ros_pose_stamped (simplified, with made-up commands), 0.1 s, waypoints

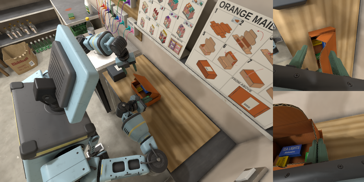R 572 -91 976, 96 0 -29, 1 -100 3, 2. L 552 99 1082, 24 -11 -96, 87 -42 26, 55. Base. Camera 262 -414 1713, 30 47 -83, 83 -55 -1
right_pose: {position: {x: 0.5717, y: -0.0910, z: 0.9757}, orientation: {x: 0.804, y: 0.013, z: 0.595, w: 0.009}}
right_gripper: {position: 0.0018}
left_pose: {position: {x: 0.5517, y: 0.0991, z: 1.0821}, orientation: {x: 0.841, y: 0.525, z: 0.075, w: 0.110}}
left_gripper: {position: 0.0554}
base: {forward: 0.0000, left: 0.0000, turn_left: 0.000}

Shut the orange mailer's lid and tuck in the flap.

right_pose: {position: {x: 0.5718, y: -0.0914, z: 0.9754}, orientation: {x: 0.804, y: 0.012, z: 0.594, w: 0.009}}
right_gripper: {position: 0.0001}
left_pose: {position: {x: 0.5707, y: 0.0760, z: 1.1030}, orientation: {x: 0.780, y: 0.610, z: -0.061, w: 0.130}}
left_gripper: {position: 0.0604}
base: {forward: -0.0002, left: 0.0004, turn_left: 0.000}
